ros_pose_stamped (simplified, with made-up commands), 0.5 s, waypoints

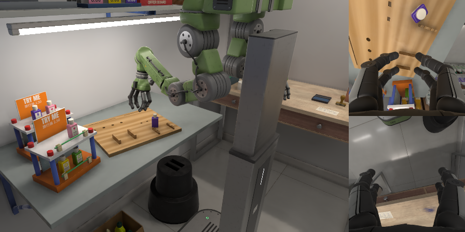R 10 -592 126, 0 0 -100, 97 -24 0, 126, tips 18 -74 147, 18 74 147, -18 74 147, -18 -74 147. L 435 164 156, -1 19 -98, -100 -2 1, 33, tips 18 25 146, 18 -25 147, -18 -25 147, -18 25 147. Base. Camera -438 958 677, 57 -70 -44, -77 -64 2
right_pose: {position: {x: 0.0098, y: -0.5924, z: 0.1265}, orientation: {x: -0.787, y: -0.616, z: 0.000, w: 0.001}}
right_gripper: {position: 0.1261}
right_thumb: {thumb_x: 0.0184, thumb_y: -0.0739, thumb_z: 0.1467}
right_index: {index_x: 0.0184, index_y: 0.0737, index_z: 0.1467}
right_middle: {middle_x: -0.0184, middle_y: 0.0737, middle_z: 0.1467}
right_ring: {ring_x: -0.0184, ring_y: -0.0737, ring_z: 0.1467}
left_pose: {position: {x: 0.4348, y: 0.1644, z: 0.1564}, orientation: {x: -0.710, y: 0.697, z: 0.070, w: 0.065}}
left_gripper: {position: 0.0333}
left_thumb: {thumb_x: 0.0183, thumb_y: 0.0247, thumb_z: 0.1463}
left_index: {index_x: 0.0184, index_y: -0.0246, index_z: 0.1467}
left_middle: {middle_x: -0.0184, middle_y: -0.0248, middle_z: 0.1466}
left_ring: {ring_x: -0.0184, ring_y: 0.0246, ring_z: 0.1467}
base: {forward: 0.0000, left: 0.0000, turn_left: 0.000}

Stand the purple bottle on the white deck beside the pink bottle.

right_pose: {position: {x: 0.0099, y: -0.5925, z: 0.1264}, orientation: {x: -0.787, y: -0.616, z: 0.000, w: 0.001}}
right_middle: {middle_x: -0.0184, middle_y: 0.0736, middle_z: 0.1467}
right_ring: {ring_x: -0.0184, ring_y: -0.0736, ring_z: 0.1467}
left_pose: {position: {x: 0.4100, y: 0.0974, z: 0.1351}, orientation: {x: -0.693, y: 0.711, z: 0.086, w: 0.086}}
left_gripper: {position: 0.0332}
left_thumb: {thumb_x: 0.0183, thumb_y: 0.0247, thumb_z: 0.1458}
left_index: {index_x: 0.0184, index_y: -0.0243, index_z: 0.1470}
left_middle: {middle_x: -0.0184, middle_y: -0.0244, middle_z: 0.1468}
left_ring: {ring_x: -0.0184, ring_y: 0.0248, ring_z: 0.1469}
base: {forward: 0.0001, left: -0.0001, turn_left: 0.000}
